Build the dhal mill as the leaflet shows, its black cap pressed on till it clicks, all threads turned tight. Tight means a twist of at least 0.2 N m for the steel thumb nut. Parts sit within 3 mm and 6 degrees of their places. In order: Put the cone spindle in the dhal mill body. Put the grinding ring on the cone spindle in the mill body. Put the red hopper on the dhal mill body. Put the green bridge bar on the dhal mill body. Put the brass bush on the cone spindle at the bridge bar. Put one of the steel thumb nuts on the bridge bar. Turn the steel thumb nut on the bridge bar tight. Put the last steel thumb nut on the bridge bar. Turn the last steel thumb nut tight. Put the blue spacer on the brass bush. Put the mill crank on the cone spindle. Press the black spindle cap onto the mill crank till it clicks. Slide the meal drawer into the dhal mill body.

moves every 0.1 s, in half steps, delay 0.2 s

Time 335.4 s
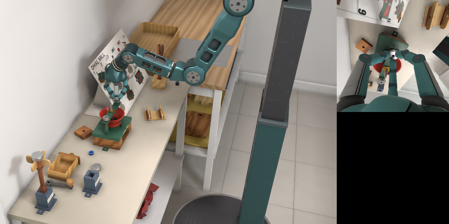C535 R459765645499600501588501453015t500484652i513508652m486508653e538719625

R501516499501626499500
R500516497501628499500
R499514499501628499500
R499514499500626497500
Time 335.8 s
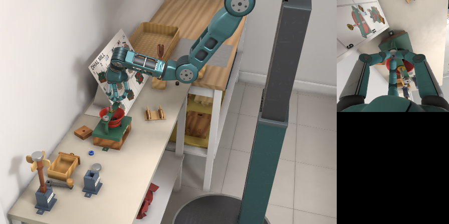C535 R459765645499600500525500403015t500484652i514508652m487508652e530715623

R499508499500608497500
R499496499503564497500
R499488499
R499488499501506499500
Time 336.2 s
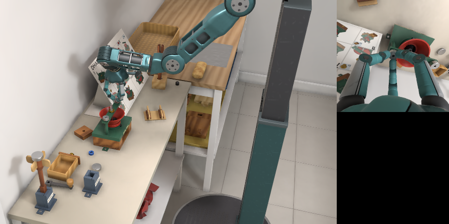C535 R459765645499600500449499414015t500484652i514508652m487508652e517706624

hold
hold
hold
hold
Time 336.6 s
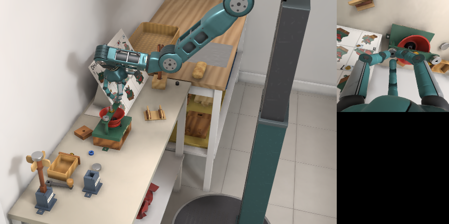C535 R459763645500600500445500417015t500484652i513508653m487508653e515705624

R499500501
R499500501
R499500501
hold
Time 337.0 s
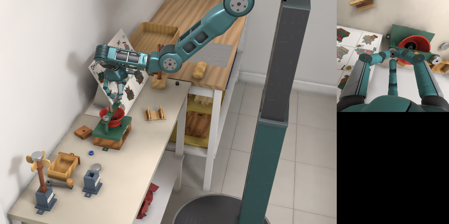C535 R459763645500600500445500417015t500484652i513508653m487508653e515705624

hold
hold
R501502499500450500500
R503502497497402500500
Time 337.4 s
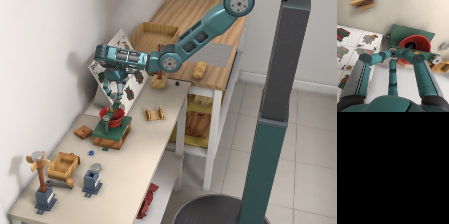C535 R459763645500600500445500417015t500484652i513508653m487508653e514704624

R506500497500378500500
R504498499501376501500
R503500500501376501500
R501502501500376500500
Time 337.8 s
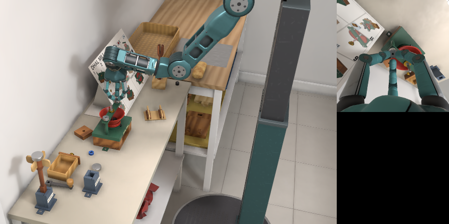C535 R459763645500600500507500400015t500484652i513508653m487508653e524711623

R500508503500376500500
R500512503501384501500
R500514503501426501500
R501514501500478500500
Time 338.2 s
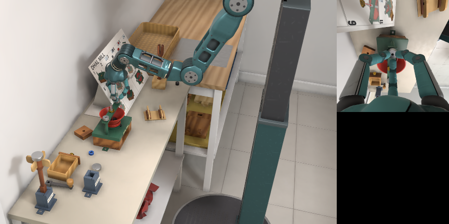C535 R459764645501600500582499443015t500484652i513508653m487508653e536718624

R501516499499542499500
R501516499499590499500
R501516499499618499500m501500500
R501516499500626497500
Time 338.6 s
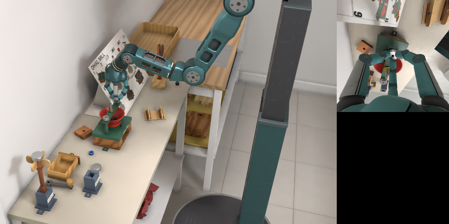C535 R459765645500600500583500444015t500484652i513508652m486508653e538719625

R500516497500628497500
R499514499500626497500t500501500
R499514499500626497500
R499512499502622496500
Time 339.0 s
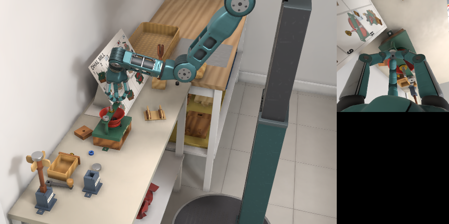C535 R459765645499600499511499401015t500484652i513508652m486508652e528714623

R500500500503584497500
R500490500503532497500
R500488500501464499500
R501492499501412499500
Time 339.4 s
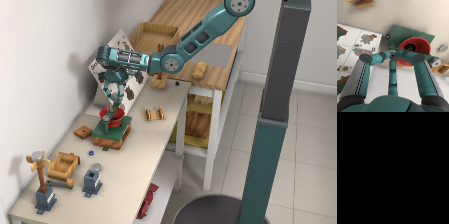C535 R459765645499600499447499415014t500485652i513508653m486508653e516705624

R506496500501384499500
R504498502500378500500
R501500501501376501500
R501502501501378501500
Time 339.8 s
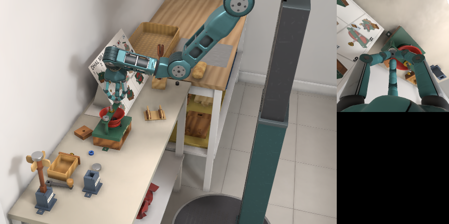C535 R459763645500600499506499400014t500485652i513508653m487508653e523711623

R501506501501378501500
R501510501500380500500
R500514503501420501500
R500516503501472501500
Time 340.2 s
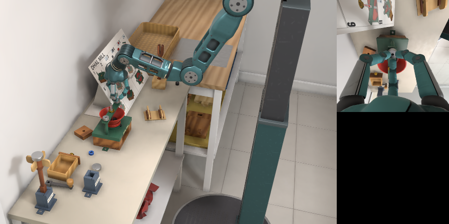C535 R459764645500600500580499440014t500485652i513508653m487508653e536718624

R500514500500536500500t500499500
R500516500499586499500
R500516500499616499500
R500514500500624497500
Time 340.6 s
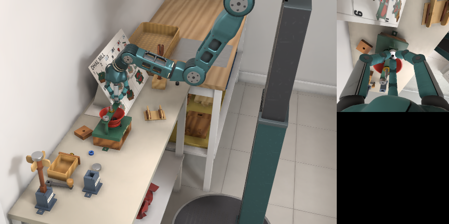C535 R459765645499600500584501446014t500485652i513508652m487508652e538719625

R500514500500628497500t500499501
R500514500500628497500
R500514500500628497500
R500512500502624496500
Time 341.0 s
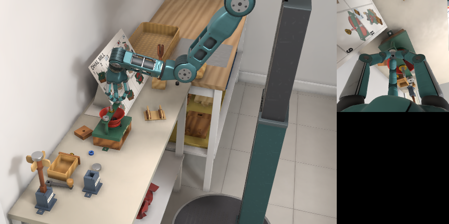C535 R459765645499600499514499401014t500485652i513508652m487508652e529714623

R500502500503586497500m499500500
R500490500
R500488500501472499500
R501490501501416499500
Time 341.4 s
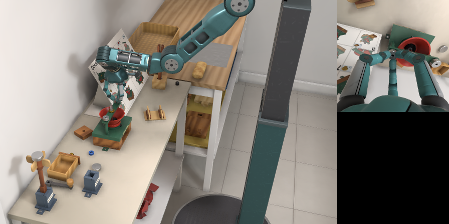C535 R459765645499600500447499415014t500485653i513508653m487508652e516705624

R506496500501384499500
R506498500500378500500
R503500500500376500500
R500502503500376500500
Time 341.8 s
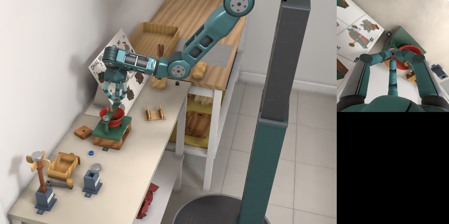C535 R459763645500600500503500400015t500484653i513508653m486508652e523711623

R500506503501376501500
R501510501501380501500
R501514501501416501500
R500514503500466503500
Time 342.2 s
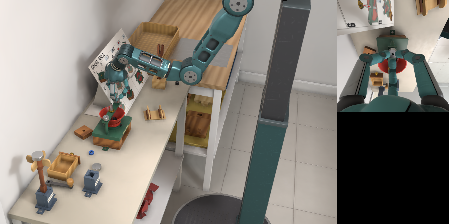C535 R459764645501600500579499439015t500484653i513508653m486508652e536718624

R500514500500530500500t500501499
R500514500499582499500m501500500
R499514499499614499500
R499514499499624499500
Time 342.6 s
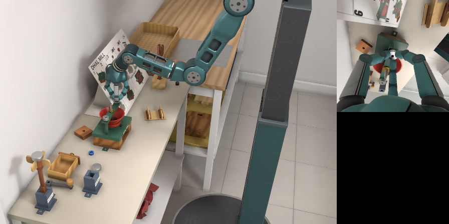C535 R459765645499600500585501447014t500484652i513507652m486508652e539719625

R499514499500626497500
R500514500500628497500
R500512500500628497500
R500510500502626496500t500501501m501499501
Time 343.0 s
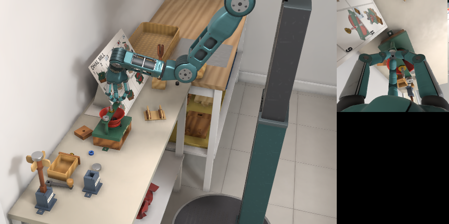C535 R459765645499600499527499404014t500485652i513508652m486508652e529715623

R500502500503592497500
R500490500503544497500
R500488500501478499500
R500490500500420500500
